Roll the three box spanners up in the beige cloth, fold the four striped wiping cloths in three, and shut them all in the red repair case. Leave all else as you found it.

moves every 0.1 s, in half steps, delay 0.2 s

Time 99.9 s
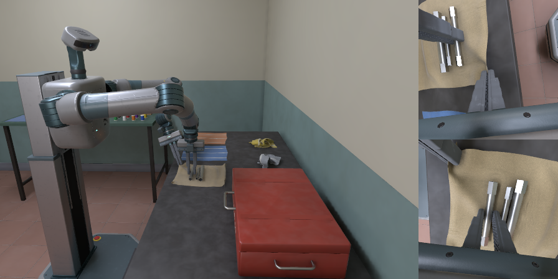C519 R475657580500600500600500495017e461548507 L459656605534588468407537504002e439564704

hold
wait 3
R499472498
R502450499
R516446499
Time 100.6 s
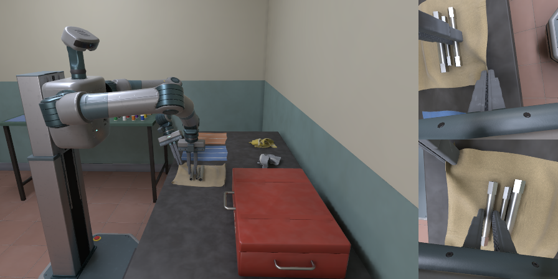C519 R476657580500600500600500495017e461548507 L459656605534588468407537504002e439564704

R532462498
R554480497
R568490497
R574496496
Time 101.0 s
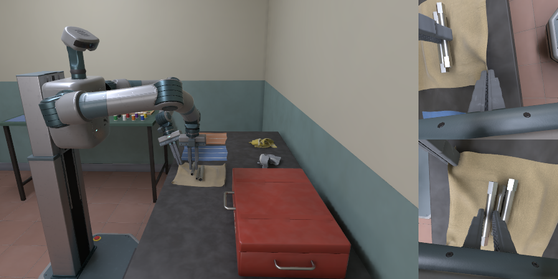C519 R479650580500600500600500495017e461545506 L459656605534588468407537504002e439564704

R574498496e505520521
R561510497
R547522497499500498500
R525528498
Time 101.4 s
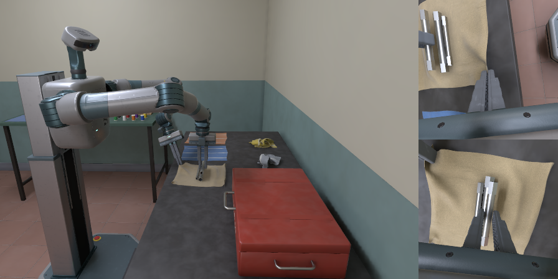C519 R493650580499600500600501495017e461548508 L459656605534588468407537504002e439564704

R511526498
R501524497
R496522498
R492514498
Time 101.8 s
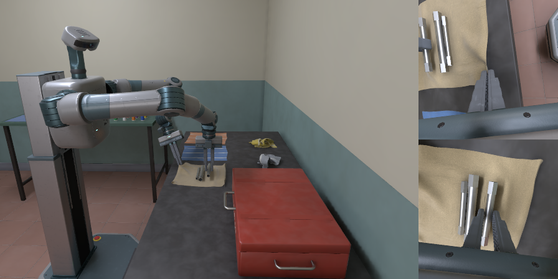C519 R497654580500600500600500495017e462552510 L459656605534588468407537504002e439564704

R486506500
R480500499
R477498499
R477498499
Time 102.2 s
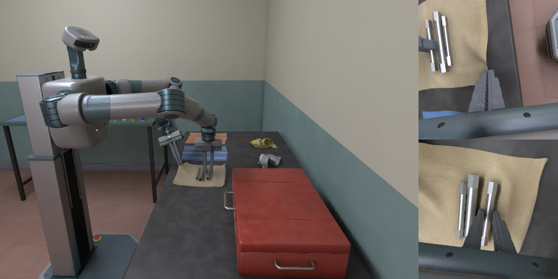C519 R495657580500600500600500495017e462553510 L459656605534588468407537504002e439564704

R478498500
R478498500
R478496500
R478496500
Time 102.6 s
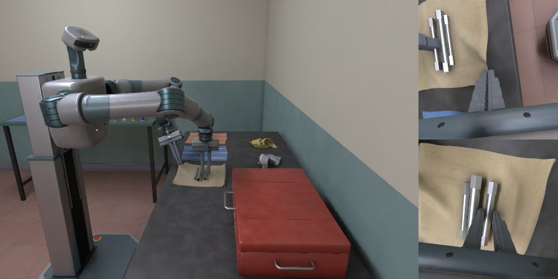C519 R492657580500600500600500495017e462552509 L459656605534588468407537504002e439564704

R480492499
R487470499
R492448498
R476448500
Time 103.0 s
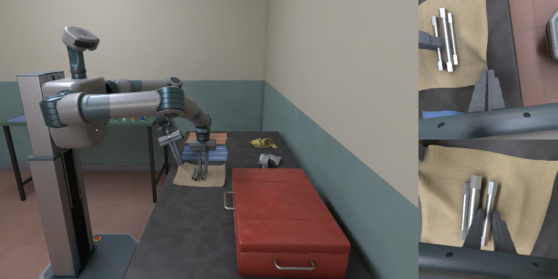C519 R489656580500600500600500495017e462551509 L459656605534588468407537504002e439564704

R457464500
R458482499
hold
hold
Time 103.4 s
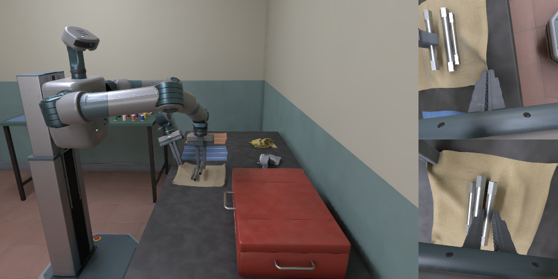C519 R484649581500600500600500495017e461545507 L459656605534588468407537504002e439564704

R496498498
hold
hold
R489502498500500486500e498480511
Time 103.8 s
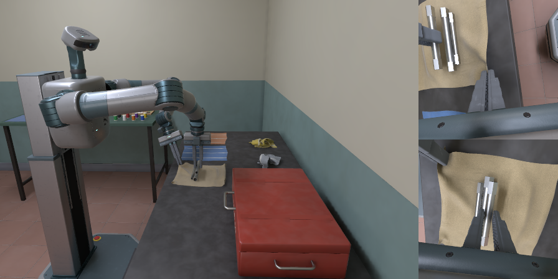C519 R483649580500600500600500495017e461545507 L459656605534588468407537504002e439564704

R480508499499500470500e495464518
R471512500498498458500e494456526
R468512502498498458500e495466535
R477510501498498472500e497482528
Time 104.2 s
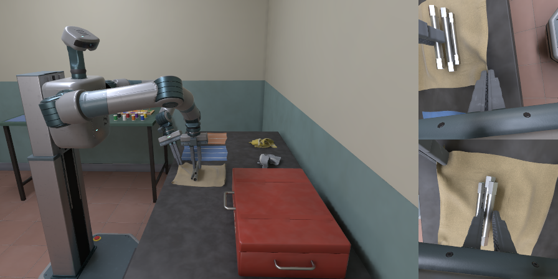C519 R481650580514599499599486495017e460540509 L459656605534588468407537504002e439564704

R486508500e500496517
R496508498e502506506
R498508497
R499508498
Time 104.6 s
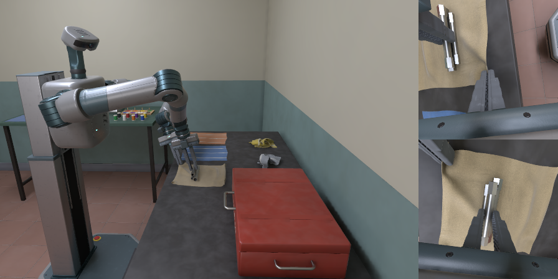C519 R478652581526597498597474496017e460537512 L459656605534588468407537504002e439564704

R497508499
hold
R497502499502500499500
R498498497
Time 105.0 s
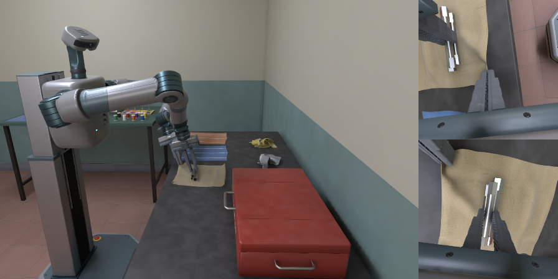C519 R478654581525597498597474496017e460539513 L459656605534588468407537504002e439564704

R498498497
hold
hold
R499498498500500500510
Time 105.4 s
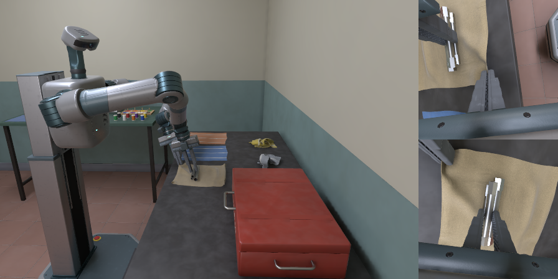C519 R478654581526597499597474496017e460539512 L459656605534588468407537504002e439564704

R499498498500500500507
hold
hold
hold
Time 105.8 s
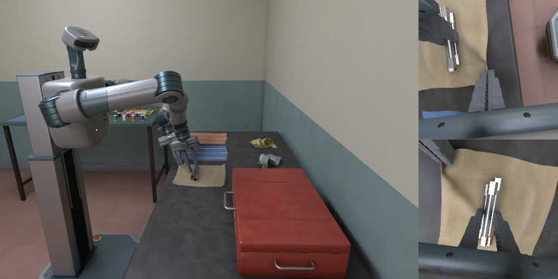C519 R478654581526597499597474496024e460539512 L459656605534588468407537504002e439564704

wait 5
R496490498
R494482499
R494476499
R494474499
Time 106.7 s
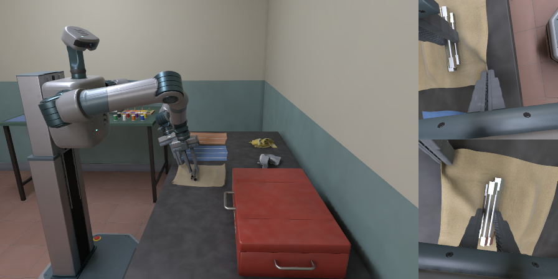C519 R478653581526597499597474496024e460538512 L459656605534588468407537504002e439564704

R496474498
R492474496501500502506
R474478472503500508500
R452484448506500515507
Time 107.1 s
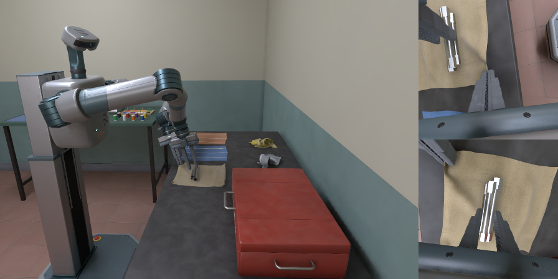C519 R477649581526597499597474496024e459535511 L459656605534588468407537504002e439564704

R436488427507498522500e488490404
R429488420510498525507e483492396
R428488418510498525500e479496394
R431488423510498525500e475500396
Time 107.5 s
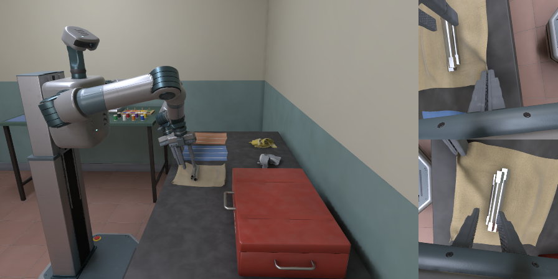C519 R470647572517598502598483496044e457533497 L459656605534588468407537504002e439564704

R451492446505498518500e483506429
R473494470e491504465
hold
R496498498
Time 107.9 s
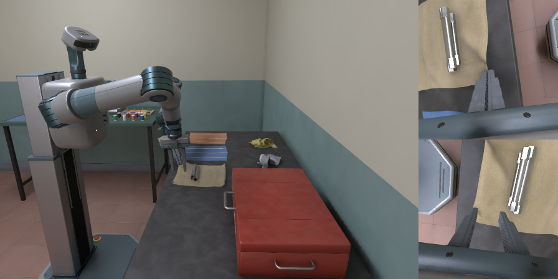C519 R460645561505600507600495496044e454533484 L459656605534588468407537504002e439564704

hold
hold
R494520495498500501500 L499498498503500505500
R489542491497500502500 L499498498506498508500
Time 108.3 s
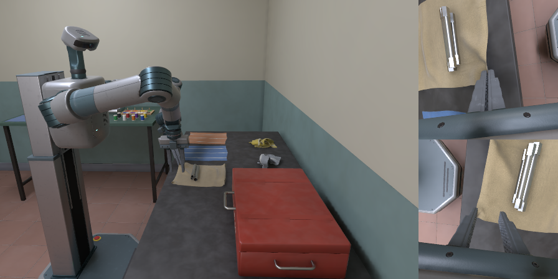C519 R459645560504600507600496497044e454532484 L459656605534588468407537504002e439564704

R484558487495500503500 L501500497509498513500
R484560487495500503500 L501500497510498515500
R488546489 L499498498510498515500
R494532495 L500498500509498513500
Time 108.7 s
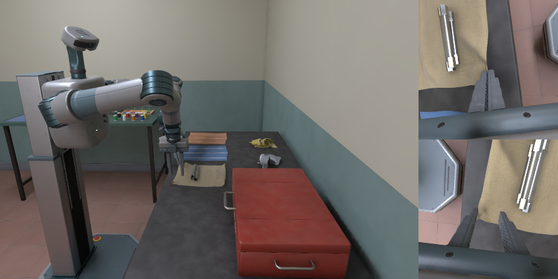C519 R458652559502600505600498497044e456538485 L459656605530591471405532504002e442560701

R496520498 L497498499509498513500e521466471
R497516499 L500498500510498515500
R497510499 L499498498510498515500
R499504498500500500495 L500498500510498515500
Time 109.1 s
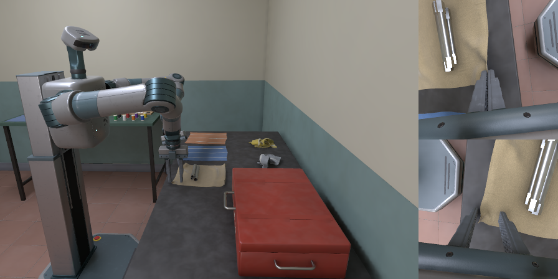C519 R457658558501600503600499497044e457542486 L459656605522595476403524504002e445555696

L499498498510498515500
R502502499500500500493e501500502 L500498500509498513500
R503502498e501500502 L499496498509498513500
R503502498501500502492e501500504 L499498498509498513500
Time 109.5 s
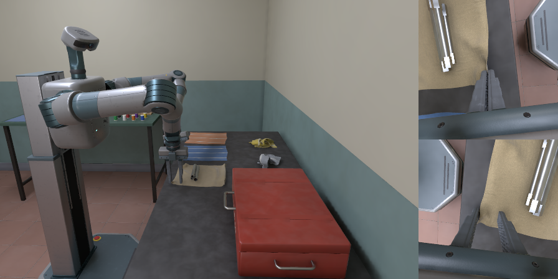C519 R457658558502600503600498497033e457542486 L459656605514597482401515504002e448551692

R506502498e500502500 L499498498510500515500
R506502498500500500496e501506502 L499498498509500513500
R506502498 L500496500507500510500
R506502498500500500494
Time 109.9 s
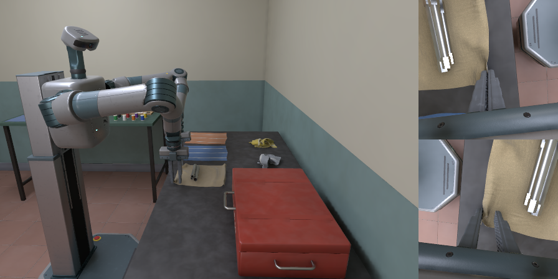C519 R458658558501600503600499497021e457541486 L459656605506599487400506504002e451548687

hold
R504502499501502502494
R504502499
R506502498500500500497
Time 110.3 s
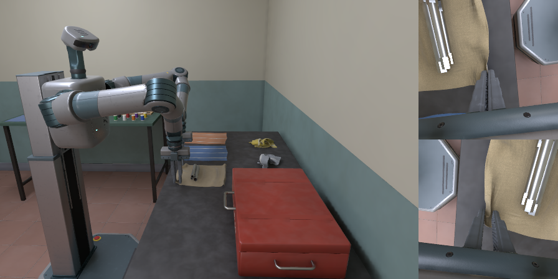C519 R459658558502600503600499497011e457542486 L460656605503599489400503504002e451548686

R506502498
R505502497500500500495
R505502497
R505502497
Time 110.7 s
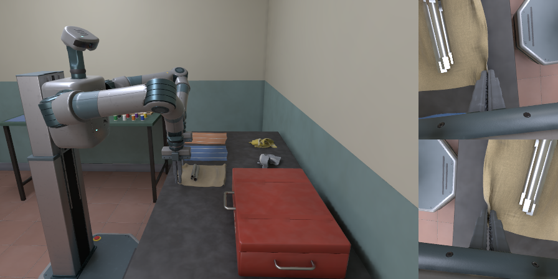C519 R460658558501600503600499497002e457542486 L460656605503599489400503504002e451548686

R505502497
hold
hold
hold
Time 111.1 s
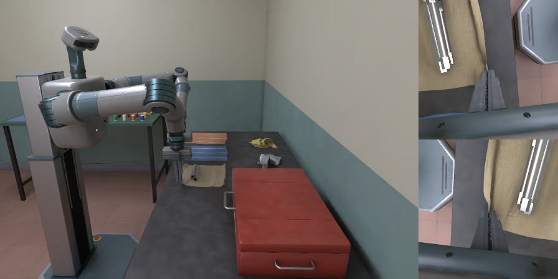C519 R462658558501600503600499496002e457542486 L460656605503599489400503504002e451548686

R502492499503500501500 L502492499501500502500
R504482499506500501500 L505486497502500503500
R506474498508500502500 L509480496503500505500
R506468498508500502500 L511478498504500507500
R513466498506500505500 L518470498504500509500
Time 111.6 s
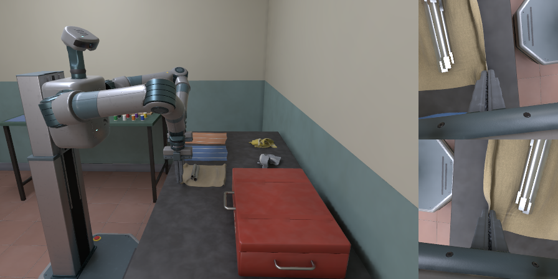C519 R462657558501600505600500496002e456541483 L460654605502599490400502504002e451546685

R521462498505500511500 L528460498502500513500
R527460496503500515500 L533454499501500516500
R528460495502500518500 L536454500501500519500
R529466497500500522500 L538460499502500521500
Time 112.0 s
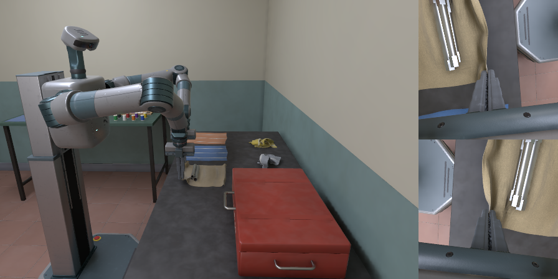C519 R465651557496600509600504496002e455540479 L464649605496600492400496504002e451543684

R531474496501500526500 L541468496502500525500
R534480496502500528500 L544476497502500528500
R532484498502500528500 L544480497502500528500
R522488497501500519500 L529486497501500519500e516512470
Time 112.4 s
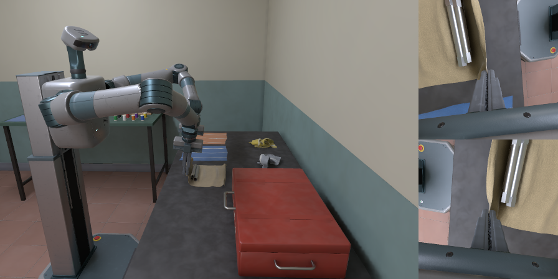C519 R471646557483598509598517496002e455543479 L471643604483598492402483504002e453543681

Re506512513
hold
hold
hold
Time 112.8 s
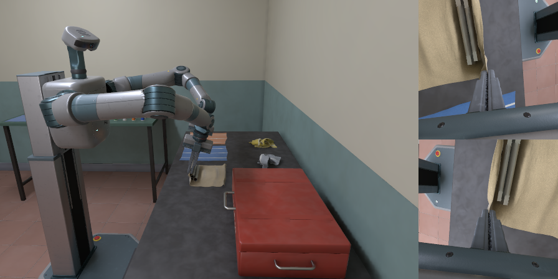C519 R474644557473596510596528496002e456545481 L476641604472596493404472504002e455544678

R500500500
hold
hold
R498498501
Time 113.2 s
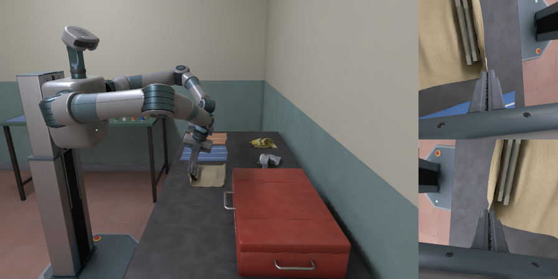C519 R474644557473596509596527496002e456545481 L476641604472596493404472504002e455544677

hold
hold
hold
R511504498501500512500 L512504499501500512500
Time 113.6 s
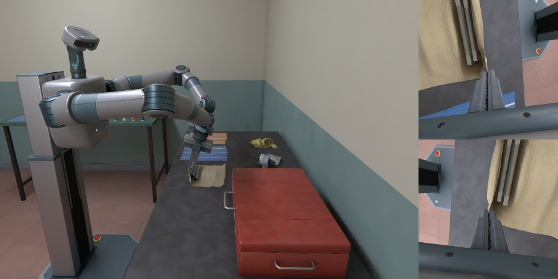C519 R475644557473596509596527496002e456545481 L476641604472596493404473504002e455544677

R521510498501500523500 L525512498501500523500
R528514498502500532500 L535518498501500533500
R530516499502500535500 L537520497502500535500
R525516498502500532500 L529522497501500530500
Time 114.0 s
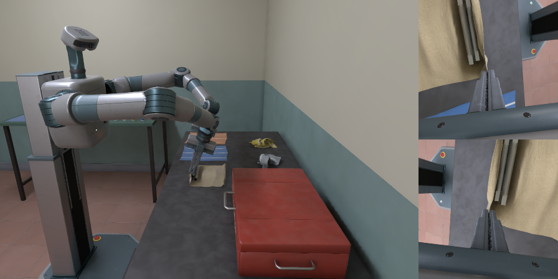C519 R478646557463592510593537496002e458551485 L480643604462592493407462504002e458549673

R519516499502500528500 L521524495501500526500
R513518498501500523500 L516530499501500523500
R512520499500500522500 L514530500503500522500
R509520499501500519500 L510530500502500518500
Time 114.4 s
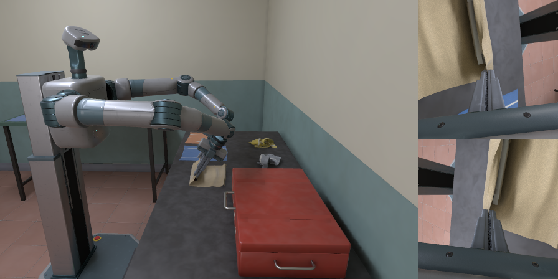C519 R482649557447584511584553497002e460561493 L485647604446584493416447503002e462559663

R507518500501500516500 L503526498501500516500
R504516499501500512500 L499524498501500512500
R502514499500500510500 L497520499500500510500
L497514499502500506500
